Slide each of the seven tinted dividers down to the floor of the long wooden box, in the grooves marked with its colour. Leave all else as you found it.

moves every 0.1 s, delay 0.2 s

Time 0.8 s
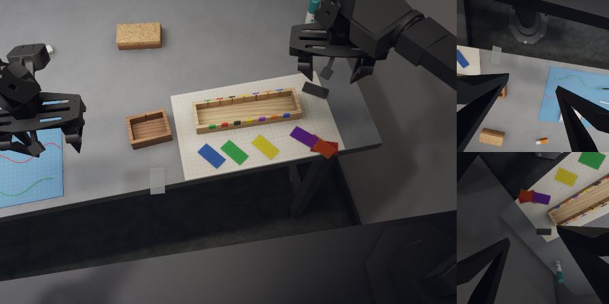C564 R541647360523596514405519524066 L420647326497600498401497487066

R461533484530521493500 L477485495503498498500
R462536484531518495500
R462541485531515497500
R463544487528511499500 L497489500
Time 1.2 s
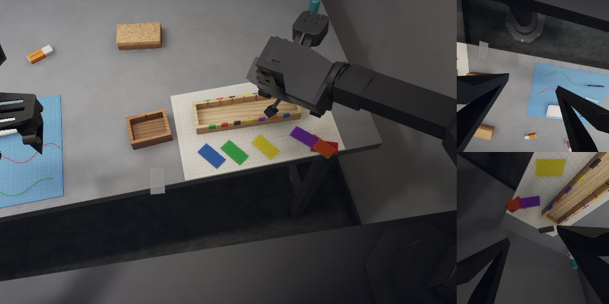C564 R530657355537587531417517553066 L411645324498600498401498485066

R463546490525508500500
R470545493518504499500
R479541496511501497500
R485529500506500497500
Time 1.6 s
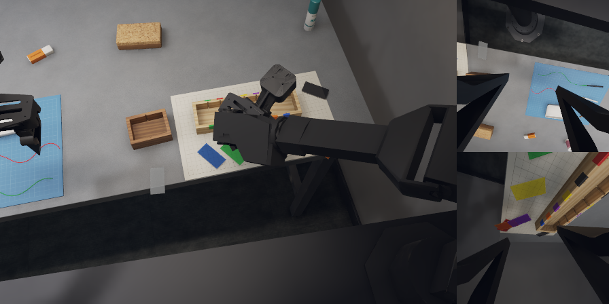C564 R519672350545574549426501567066 L411645324498600498401498485066

R490516502
R493505503
hold
hold
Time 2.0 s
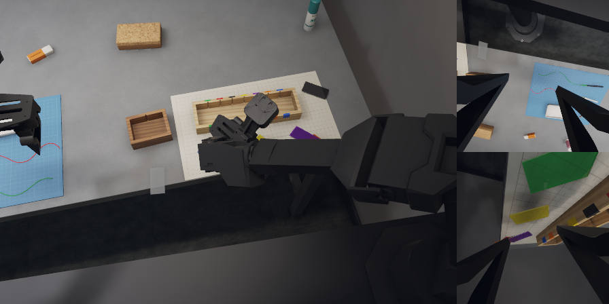C564 R516683349549569553427500568066 L411645324498600498401498485066

hold
R497505503503500501500
R499514504503501501500
R500517504503501500500
R500515503
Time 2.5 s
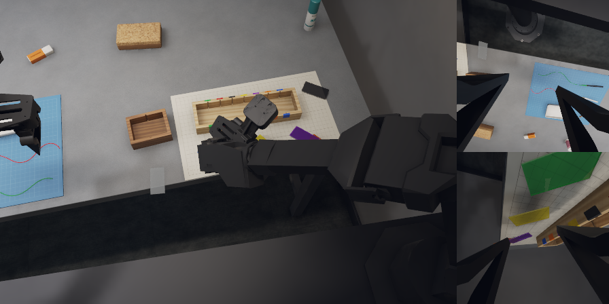C564 R516684349549569553427500568066 L411645324498600498401498485066

R499510503
R498506502
R498502502
hold
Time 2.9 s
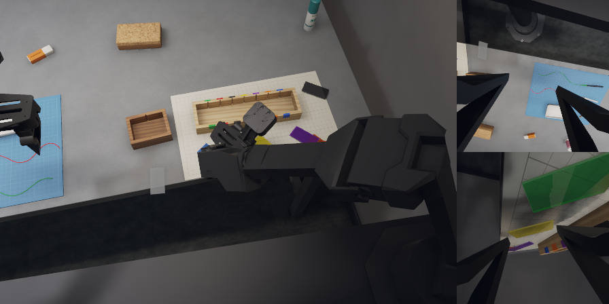C564 R516690350551568554427500569066 L411645324498600498401498485066

hold
R498499502501500502485
hold
hold
hold
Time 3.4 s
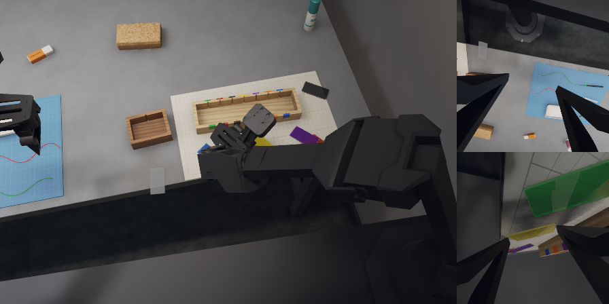C564 R516691350551567554427499569059 L411645324498600498401498485066

hold
R498499501500500501490
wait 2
R497489501501500502500
R496479502501500503500
R497470503501501506500
R498460506499504511500
R496457511493509518500
R494458517487514525500
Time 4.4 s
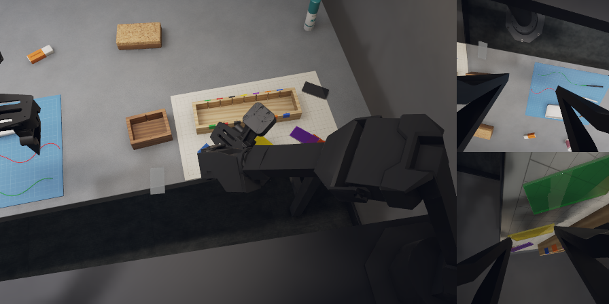C564 R516689350550568554427499569059 L411645324498600498401498485066

R491462521482517530500
R490466522480518532500
R489471521479516533500
R488474520479514534500
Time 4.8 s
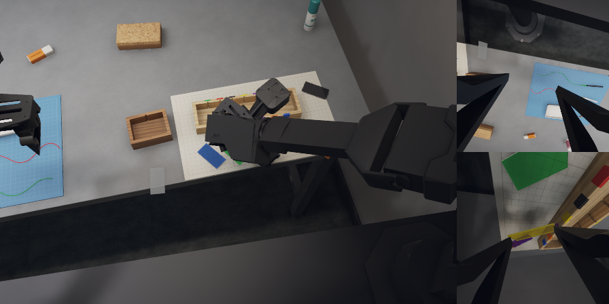C564 R515680352541583538436496577059 L411645323498600498401498485066

R488475520480513535500
R489477521481512535500
R491485519482513535500
R493492516482513534500
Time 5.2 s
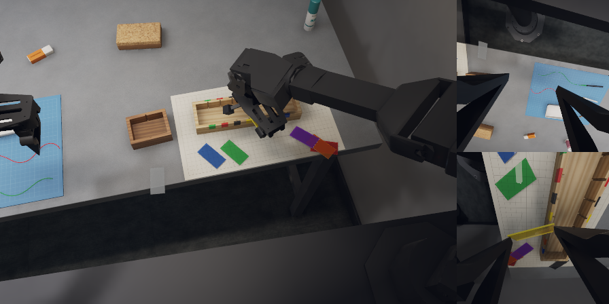C564 R514676358512599505452501588059 L411645323498600498401498485066

R492494517484514534500
R493497517485514534500
R492498518487514534500
R493498519489515532500
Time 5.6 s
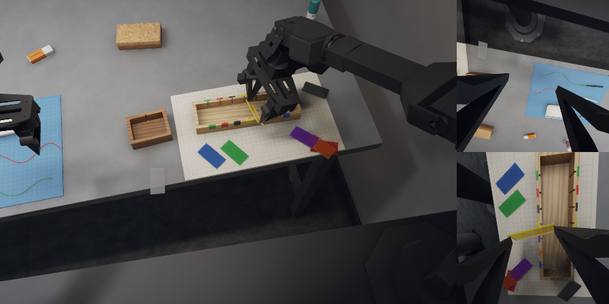C564 R512675362480597487461504592059 L410645323498600498401498485066

R494500519491515527500
R495503517493513521500
R494501514496509515500
R494497512499505509500
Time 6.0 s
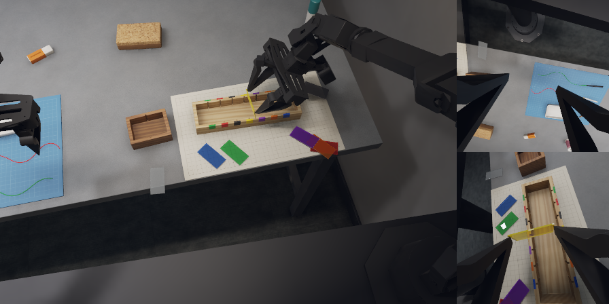C564 R511676367446582481474506596059 L410645323498600498401498485066

hold
hold
hold
hold
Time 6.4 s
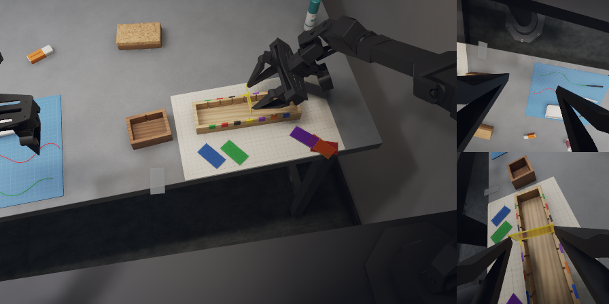C564 R510678370436574481480507598059 L410645323498600498401498485066

R497496505
R497500503501500502500
R497503502
R497503502
R497502502
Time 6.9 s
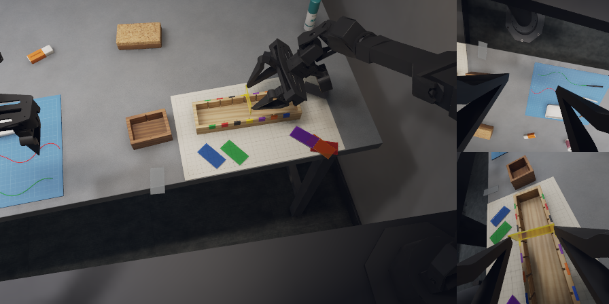C564 R509679370435574481480507598059 L410645323498600498401498485066

R498501502
R498500502
hold
R497498501500500502500
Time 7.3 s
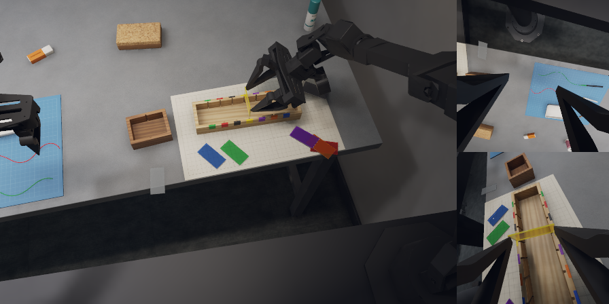C564 R509681370435574481480507598059 L410645323498600498401498485066

hold
hold
hold
hold
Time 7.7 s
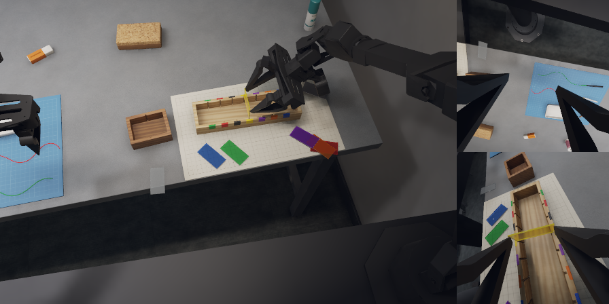C564 R509682370435573481480508598059 L410645323498600498401498485066

R498495502502500501500
R499496503
hold
R498497503502500501500
R497494501505500501500
R497491499508499501500
R497490498509499502500
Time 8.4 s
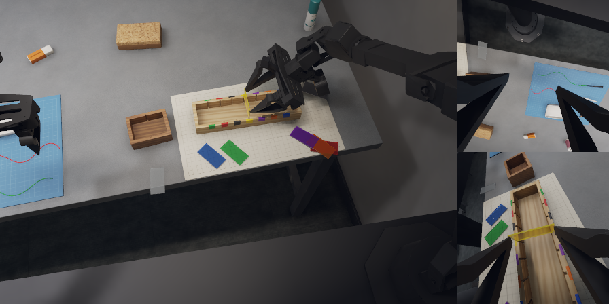C564 R509683370435573481480507598059 L410645323498600498401498485066

R496486500509499502500
hold
hold
hold
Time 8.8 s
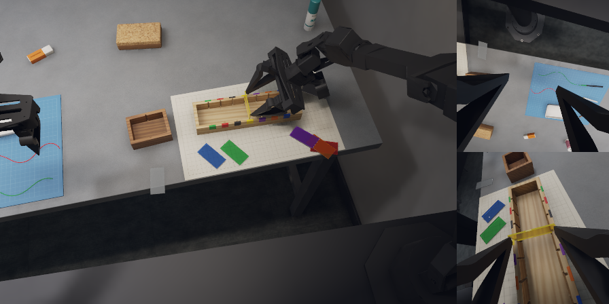C564 R509684370435575485479502598059 L410645323498600498401498485066

R497492501502500502508
R498497501502500501500
R497493504504500499500
R495488507506500495508
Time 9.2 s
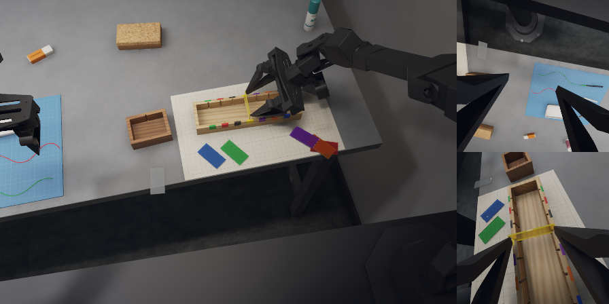C564 R509685370435575486479501598059 L410645323498600498401498485066

R495487508508501488500
R494485509510500482500
R495487509510499476500
R496491507510499472500
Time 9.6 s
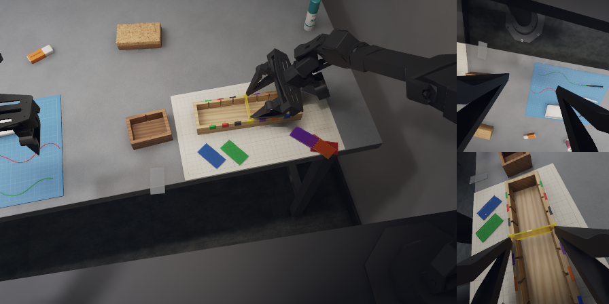C564 R509686370440579487480501598060 L410645323498600498401498485066

R497492507510499471508
R497493506510498472500
R496494506509498476500
R496494506508498481500
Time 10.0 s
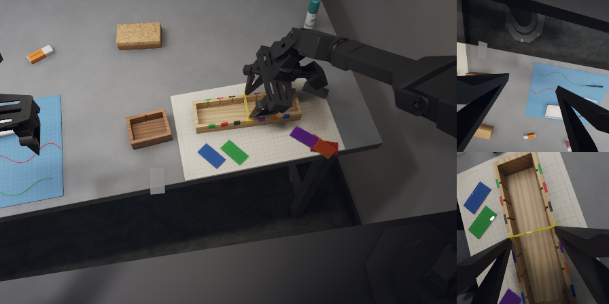C564 R509686371470595494482501598060 L410645323498600498401498485066

R496494506506499488500
hold
hold
R496494504502500500510
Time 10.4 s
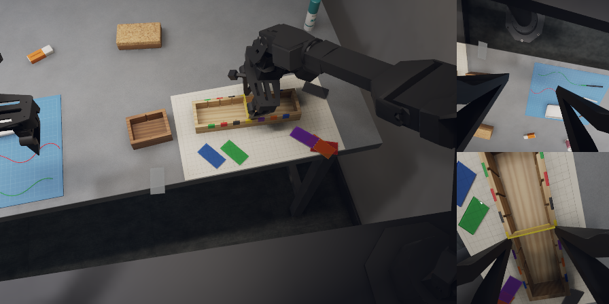C564 R509686371490599499481499598060 L410645323498600498401498485066

hold
hold
hold
hold
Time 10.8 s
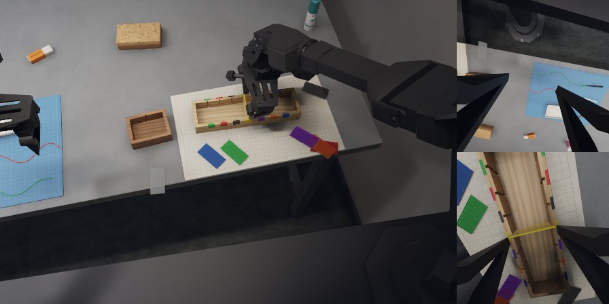C564 R509686372492600500481499598066 L410645323498600498401498485066

hold
R494483505503500502500
R493473504504499502500
R493468498506497500500
R491464490508493497500
R485463482512487490500
R481468474514482483500
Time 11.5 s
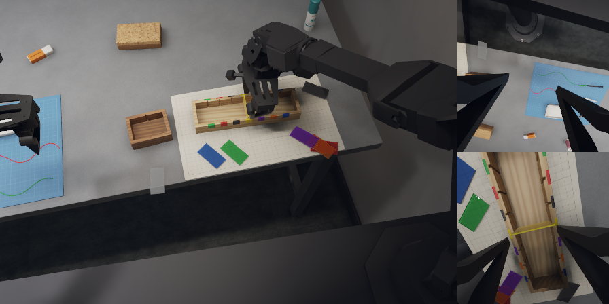C564 R509682371495600502479497598066 L410645323498600498401498485066

R479479469516478476500
R480489467517476472500
R484495469518477471500
R488503470519477470500
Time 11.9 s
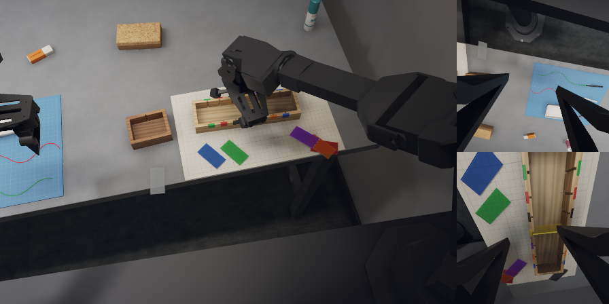C564 R505679361518597516457493590066 L410645323498600498401498485066

R489505472520478471500
R489506473520479472500
R488507478517483477500
R488506484514487483500
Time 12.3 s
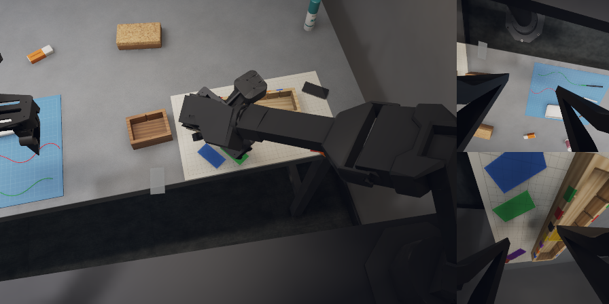C564 R501682351541582541434495575066 L410645323498600498401498485066

R490504492509492490500
R492500499
R493496502
hold
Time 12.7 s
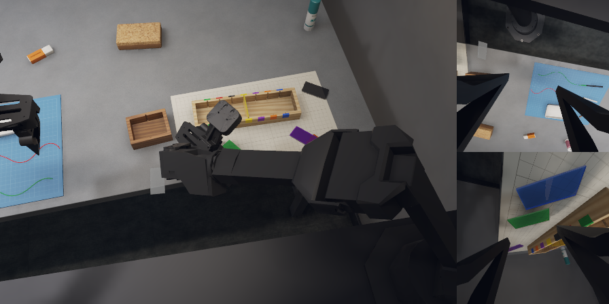C564 R499685346548569554425500567066 L410645323498600498401498485066

hold
hold
R497499502
R499505502503501502500
R499508502
